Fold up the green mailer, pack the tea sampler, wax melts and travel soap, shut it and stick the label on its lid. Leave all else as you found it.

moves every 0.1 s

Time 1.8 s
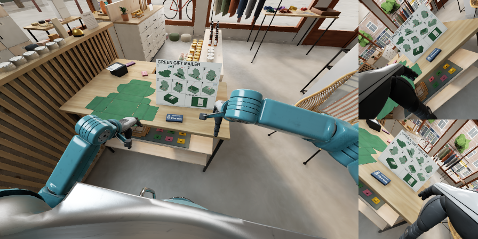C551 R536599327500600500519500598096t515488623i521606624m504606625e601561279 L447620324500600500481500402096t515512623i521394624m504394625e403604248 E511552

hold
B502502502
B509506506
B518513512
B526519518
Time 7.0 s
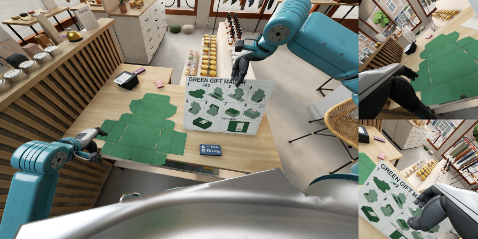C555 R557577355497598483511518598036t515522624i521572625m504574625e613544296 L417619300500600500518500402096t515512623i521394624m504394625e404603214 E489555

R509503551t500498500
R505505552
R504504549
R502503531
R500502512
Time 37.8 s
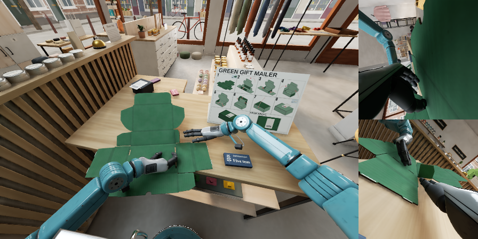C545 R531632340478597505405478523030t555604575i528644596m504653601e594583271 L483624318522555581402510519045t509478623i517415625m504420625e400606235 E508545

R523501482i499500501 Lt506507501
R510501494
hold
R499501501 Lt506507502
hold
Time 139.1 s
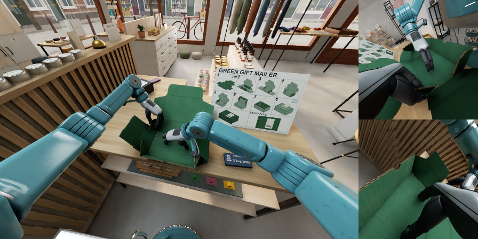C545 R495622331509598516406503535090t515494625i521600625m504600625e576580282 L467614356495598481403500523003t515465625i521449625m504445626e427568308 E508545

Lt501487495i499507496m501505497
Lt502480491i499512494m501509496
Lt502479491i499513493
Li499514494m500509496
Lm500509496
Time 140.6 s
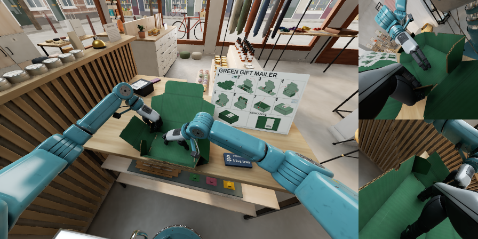C545 R495622331509598516406503535090t515494625i521599626m504600625e576580282 L467614352502599511403499524000t513462623i519450625m504447625e408580295 E508545

L499504491516500496500
L499505491516500495500
Ri502493501 L499506491516500495500
L499507491516500496500
L499507492516500497500
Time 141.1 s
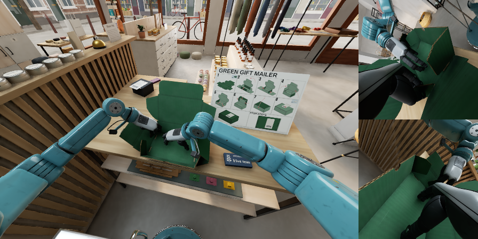C545 R495622331509598516406503535090t515494625i521599625m504600625e576580282 L467616348510590542403500523000t515462624i524451625m504448625e397587282 E508545

L499508492516500496500
L499509492515500496500
L498507495510500498500
Lt505479491m500505497
hold
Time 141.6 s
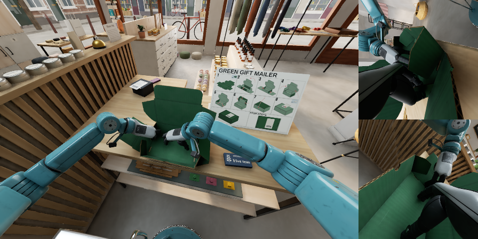C545 R495622331509598516406503535090t515494625i521600625m504600625e576580282 L466617346514578561403500523000t515462624i524451625m504448625e392589272 E508545

hold
R503498499t500505500i500491501m500495500
R503484499t500511500i500487500m500489500
R502467500t500511500m500488500
R500456500t500510500i500491500m500488500e500476514 Lt506479491i496514493
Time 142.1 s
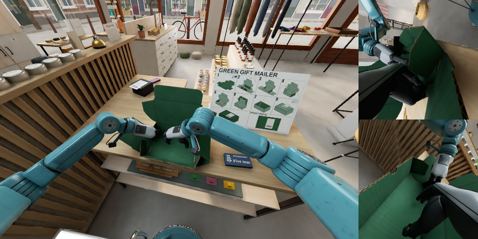C545 R496615330513598515407507535070t515504625i521588625m504590625e576577284 L466617346514578561403500523000t515462624i524451625m504448625e391589272 E508545

R499453500t500510500i500495500m500494500
R498455497500500501500t500503500i500495500m500495500 L500503500
R495464484501499507500t500502500i500496500m500496500
R491475471503498512500t500498500i499500500m500499500
R488485462504497516500t500508499i500495499m500497499
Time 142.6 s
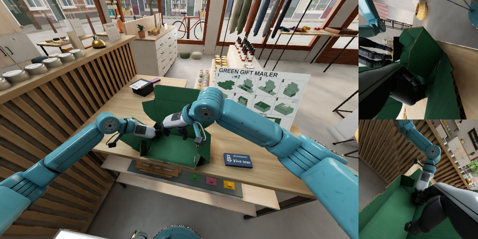C545 R494595324504598517406498534056t515510625i521581626m504582625e579571286 L466617346514578560403500523000t514462624i519450625m503448625e391589272 E508545

R487490460505496518500t500501500i500499500m500499500
R487496461505496518500t500504500i500496500m500497500
R488500463505497518500t500499500i500502500m500500501
R491511468505497518500
R493522473505497518500i500502500m500501500
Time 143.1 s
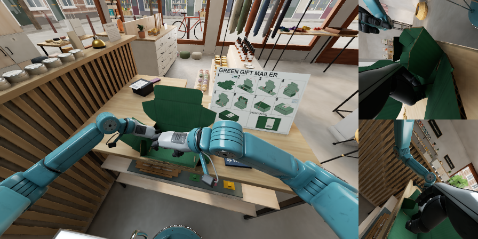C545 R486593305471592526410465526051t515514625i521580625m504580626e587585273 L466617346514578560403500523000t514462624i519450625m503448625e392589272 E508545

R495530476505497517500 L500503501
R496532479505497516500 L500504501
R498533487504498511500
R499533495502499505500 L500505501
R500529502
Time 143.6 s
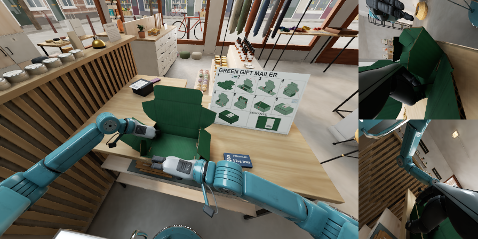C545 R484609296451581531420444519052t515513624i521580625m504581625e593597254 L466618346514578560403500523000t514462623i519450625m503448624e391589272 E508545

R501523507
R503513512
R504505515 Li501514493m501504498
R504501516
R503501516
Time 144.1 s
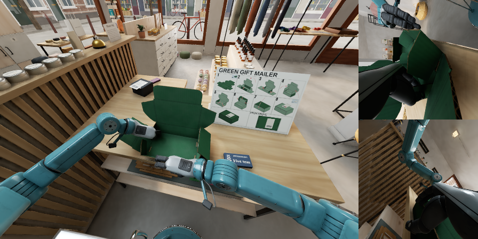C545 R485615302450581531420444519052t515513624i521580625m504581625e595595256 L466618346514578560403500523000t513462623i517450624m504448624e391590272 E508545

R503502515
R503502513
R502502509m499499500
hold
hold
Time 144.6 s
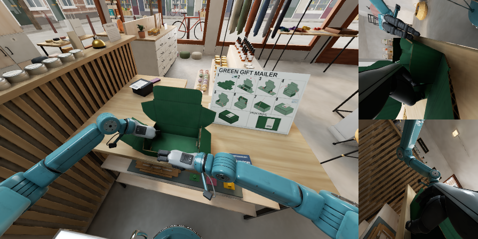C545 R486616307451581531419444519052t515513624i521580625m504581625e595592260 L466618346514578560403500523000t513462623i517450624m504448624e392590272 E508545

hold
L499505500506500499500
L499506499513500497500
L499507498517500496500
L499507498517500497500
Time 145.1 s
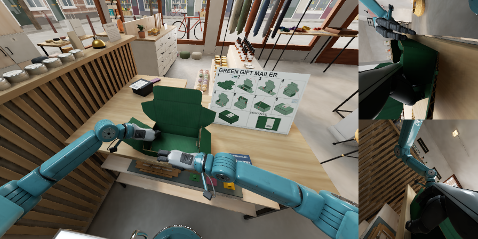C545 R486616307451581531419444519052t515513624i521580625m504580625e595592260 L467618346517567572403500523000t513462623i517450624m504448624e389591266 E508545

L499507498516500497500
L499507499514500497500
L498506499508500499500
L498509499504500500500t503480492i502513494m500506497
hold
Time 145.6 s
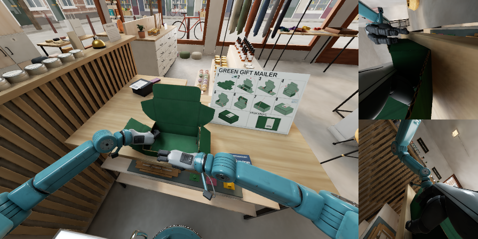C545 R486616307451581531419444519052t515513624i521580625m504580625e595592260 L466617346519554582403499523000t515462623i517450624m504448624e387592260 E508545

L500509498
hold
R505497495
R513491485
R526489482499499499500
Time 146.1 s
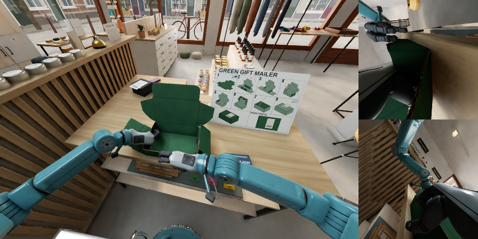C545 R489615304451581531419444519052t515513624i521580625m504580625e598592257 L466618346519554582403500523000t514462623i517450624m504449624e388592260 E508545

R539491486498498497500
R547494491497497495500
R549495493496496494500
R550495494496495494500
R551495494496496493500
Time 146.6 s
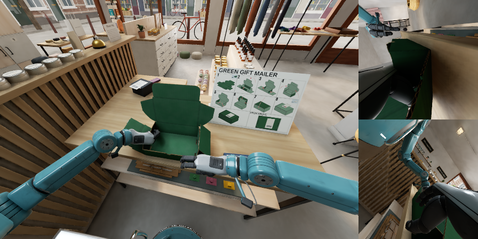C545 R512611298456586524414451516052t515513624i521580625m504580625e618570253 L466618346519554582403500523000t514462623i517450624m504449624e388592260 E508545

R551496496496497493500
R551496498496497494500
R550497504497497495500
R549499510498498495500
R544502519498499495500
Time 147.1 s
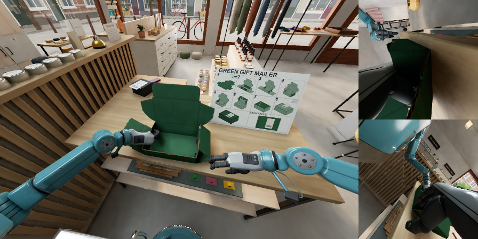C545 R539610298464592517409461515052t515513624i521580625m504580625e628558240 L466618346519554582403500523000t514462623i517450624m504449624e387592260 E508545

R536504528498500495500
R524505536499501496500e495501516
R512506542e490505526
R504507544500500498500
R500508543
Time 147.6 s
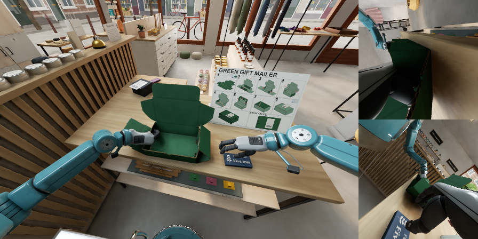C545 R551612316469594516407467516052t515513624i521580625m504580625e624560249 L466618346519554582403499523000t514462623i517450624m504449624e388592260 E508545

R496510536
R490515524500501499500
R485515514
R482511508
R482504505501500500500
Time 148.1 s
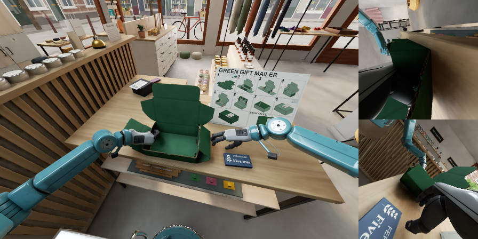C545 R545619328470594515407468516052t515513624i521580625m504580625e616565260 L466618346519554582403499523000t514462623i517450624m504449624e388592260 E508545

R483498503501500501500
R485493503m501501500
R486490502500500501500e497494507
R485489502
R485490503
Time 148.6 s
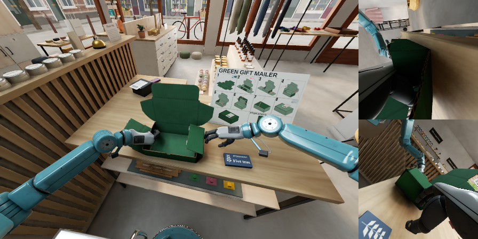C545 R537615330469594516407466516052t515513624i521580625m504580625e614564264 L466618346519554582403499523000t514462623i517450624m504449624e388592260 E508545

R484492503
R483494503
R486496502
hold
R497501500m500503500
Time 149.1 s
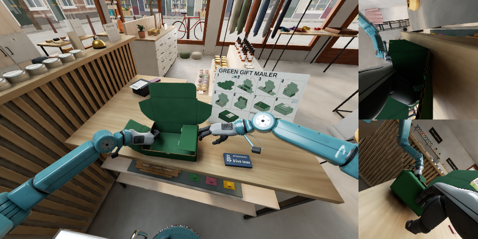C545 R531612331469594516407466516051t515513624i521580625m504578625e612563267 L466618346519554582403499523000t514462623i517449624m504449624e387592260 E508545

Rm500504500
R498501500500499500500m500505500
Rm500506501
Rm500507501
hold
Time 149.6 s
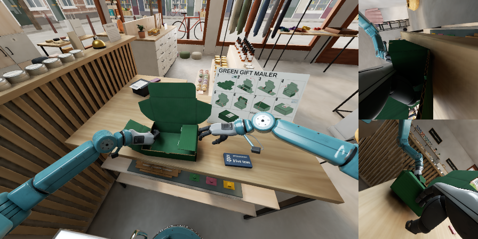C545 R531612331468593516408465516051t515513624i521580625m504578625e612564267 L466618346519553582403499523000t514462623i517449624m504450624e387592260 E508545

Rm500507501
hold
hold
R504505497500500498500t500501500i500499500m501503500
R510509494499501497500t500505500i500495500m501496500
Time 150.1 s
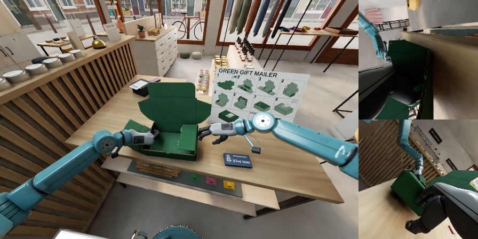C545 R531613331469593517407466516052t515513624i521580625m504581625e612564266 L466618346519553582403499523000t514462623i517449624m504450624e387592260 E508545

R515509494499501497500m501495500
R518507495t500505500i500495500m500495500
R520505496500500499500t500504500m500499500
R521504496t501514498i500491499m500496499e509497490
R521499497500500501500t502524494i499485497m500492498
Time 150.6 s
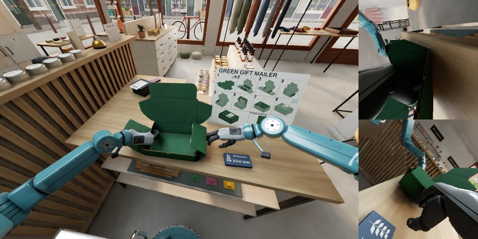C545 R541616328471594516407469517037t516522624i521573625m504575625e616563261 L466618346519554582403499523000t514462623i517449624m504450624e388592260 E508545

R520495498501500503500t499498500i500501500m500499500
R512495498
R504498500
Rt500494501
hold
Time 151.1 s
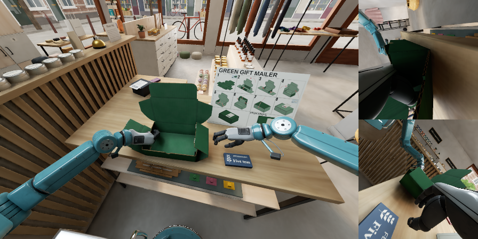C545 R546614327469593517407466517038t515520624i521573625m504574625e619563258 L466618346519554582403499523000t514462623i517449624m504450624e388592260 E508545

R500500500
R499495501500499504500t500494500i500506500m500505500
R498487502502499511500t500493500i500507500m500506500 Lm501503498
R497482503503498516500
R496481503504498517500
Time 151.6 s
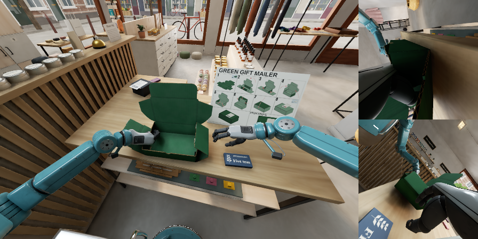C545 R545609327456588519413454515050t515514624i521580625m504579625e619566256 L466618346519554582403499523000t514462623i517449624m504449624e387592260 E508545

R492484504504498518500
R488490503504498518500
R484494503504498517500
R482496503503499517500e482528500
R482498504503499515500e479530500
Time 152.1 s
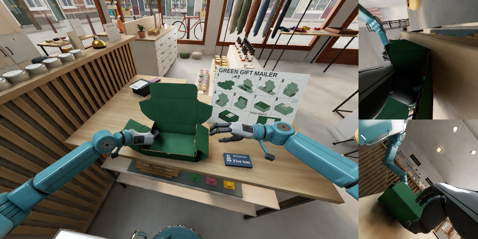C545 R537603329431569522431428507052t515513624i521580625m504580625e613577255 L466618346519554582403499523000t514462623i517449624m504449624e387592260 E508545

R483502503502499512500e479528500
R483504503502499508500e480523501
R483505503501500505500e481519502
R484504503500500500500e486512502
R486503503499501494500e495502504
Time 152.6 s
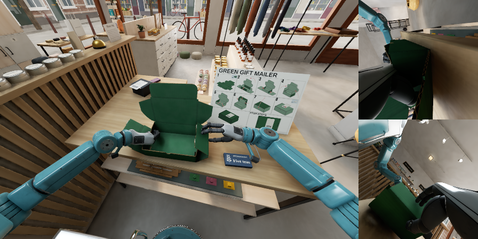C545 R528604331422558523441419505052t515513624i521580625m504580625e603588256 L466618346519554582403499523000t514462623i517449624m504449624e388592260 E508545

R486501504498501489500e503493507
R485501503497501486500e506486511
R485501503496501485500
R485502503496502484500
R486503503497502484500
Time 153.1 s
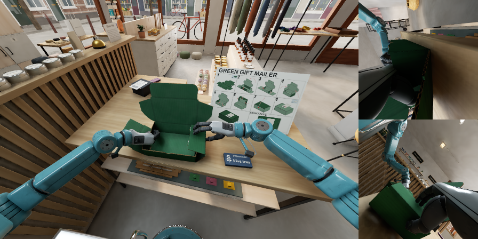C545 R521606332439577521423436510052t515513624i521580625m504580625e605581262 L466618346519553582403499523000t514462623i517449624m504449624e388592260 E508545

R486503503497502484500
R486504503496502483500
R485504504496502483500
R488503503497501487500
R494502502t500501500 Li503515493
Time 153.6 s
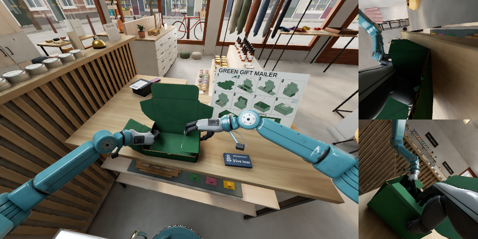C545 R516608334464592518409461516053t515512624i521580625m504580625e604570272 L466618346519554582403499523000t514462623i517449624m504449624e388592260 E508545

hold
R500501500500500500500
Rt501502500
hold
R499501501500500499500t500501500i500497500m500497500
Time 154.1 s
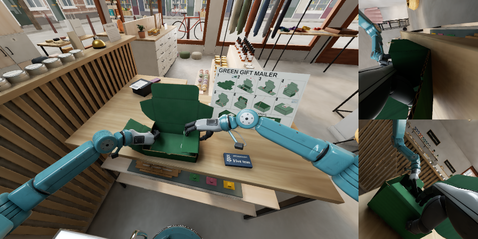C545 R515608334465592517409463516053t515513624i521581625m504580625e603569272 L466618346519554582403499523000t514462623i517450624m504449624e388592260 E508545

R500505499502501495500i500495500m500495500e502491503
R500510498504502490500
R502513498506502488500t501508500m500499500
R503513500507502488500
R503514501508502490500t500508500i500497500m500499500
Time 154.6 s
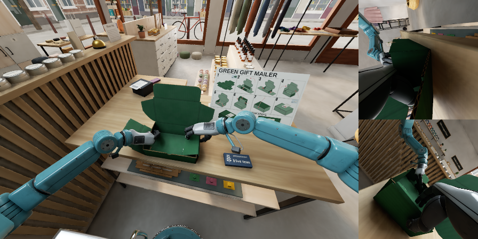C545 R517613333481595526404476516044t516518624i521577625m504577625e604565274 L466618346518554582402499522000t514462623i517450624m504449624e388593260 E508545

R502513501507501492500t500506499i500495499m500497499
R501509501i500494499
Rt500497500i500499500m500500501
Ri500501501m500501501
Ri500502501
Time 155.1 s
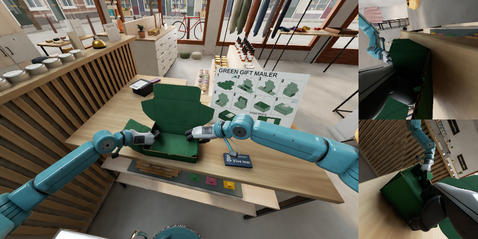C545 R518616334487594532403482516039t515521624i521575625m504575626e604565275 L466618346518554582402499522000t514462623i517450624m504449624e388593260 E508545

R500500500
hold
hold
L500500501500500500500
Ri500499500
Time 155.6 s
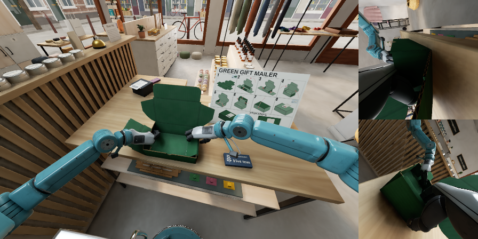C545 R518616333487594531403482516042t515519624i521576626m504575626e604565274 L466618346517556581402499522000t514462623i517450624m504449624e388593260 E508545

L500501501
hold
hold
L501506499503501499500
R501500500501500500500i500498500 L501509497504501499500
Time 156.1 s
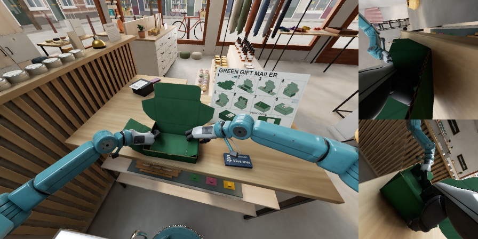C545 R518616333487594532403482516042t515519624i521576626m504575626e604565274 L466617346519552583403500522000t514462623i517450624m504449624e388593260 E508545

hold
L500510498502501500500i503513494m500505497
hold
L500509498
Ri499497499
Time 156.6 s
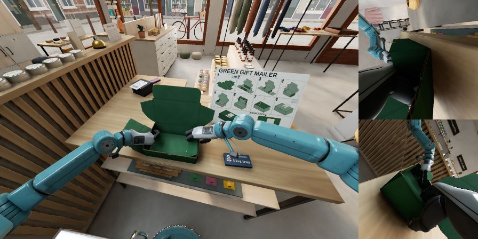C545 R518616333487594532403481516042t515519624i521576626m504575626e604565274 L466617346519552583403500523000t517463624i525451624m504450623e388592260 E508545

hold
R500501501t500504500i500498500m500496500
R501504502499501499500t500505500i501500500m500495500
R502507503498501498500m500495500
R502508503497501498500t500504500m500500499
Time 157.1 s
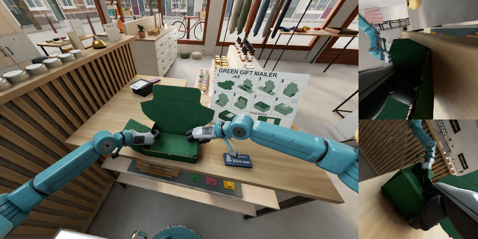C545 R519617334489594531403483517035t515523624i522575625m504572626e604565275 L466617346519552583403500522000t517463624i525451624m504450623e388592259 E508545

R502508503t500504500m500501500
R502509503498501498500i499500500
R502508503498501498500t500504500
R503506503m500499500
R505504502t500503500
